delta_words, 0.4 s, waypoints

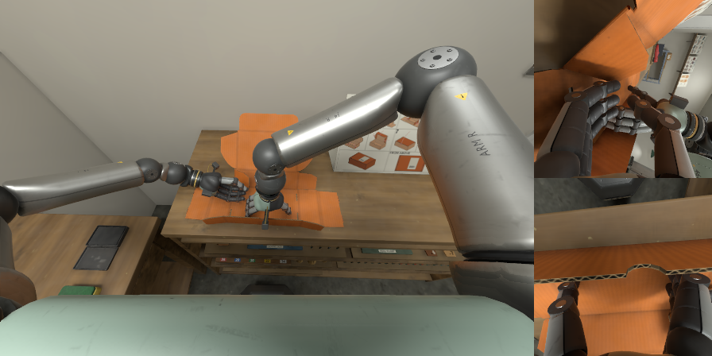R 4 577 291, -2 99 13, -100 -2 4, 126, tips 0 -75 145, 23 73 147, 0 74 146, -23 74 146. L -90 547 356, 92 38 -6, 38 -93 -2, 10, tips 0 15 145, 23 -13 146, 0 -13 147, -23 -13 147. Base. Head 0 53. Camera 596, 0 80 60, 100 0 0

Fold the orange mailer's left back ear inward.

R right 3 down 13 tipright 2t500504502i500487504m500500500r500500500 L left 63 up 4 near 14 tipleft 3 open 1t500500499i500499501m500500500r500499500 B500500500
